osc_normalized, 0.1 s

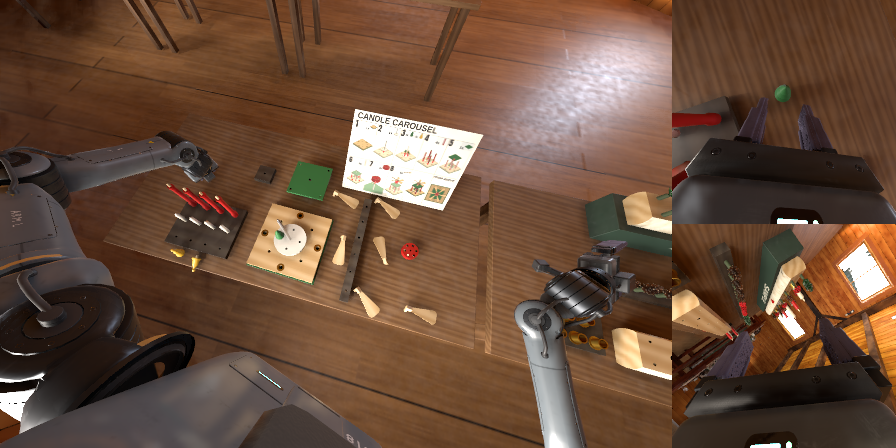R 619 -486 307, 73 -61 -31, 68 56 48, 94. L 388 713 94, 15 55 -82, 97 -26 0, 44. Base. Head 30 69. Camera 208 28 828, 31 18 -93, 50 -87 0

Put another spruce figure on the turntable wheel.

[0.000, 0.000, 0.000, 0.000, 0.000, 0.000, -1.00, 0.001, 0.001, -0.004, 0.000, 0.000, 0.000, 0.05, 0.000, 0.000, 0.000, 0.000, 0.000]
